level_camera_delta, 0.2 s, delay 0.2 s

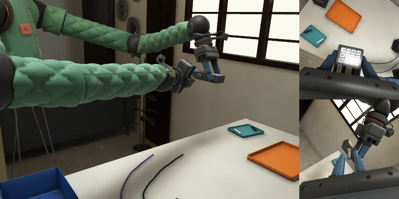R 169 204 1000, 61 12 78, 41 -90 -18, 24. L 254 213 1034, 30 88 -38, -61 -12 -78, 65. Camera 1283, 1 29 96, 100 -2 0

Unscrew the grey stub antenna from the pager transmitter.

R507501509500500500500 L500500500500500500490
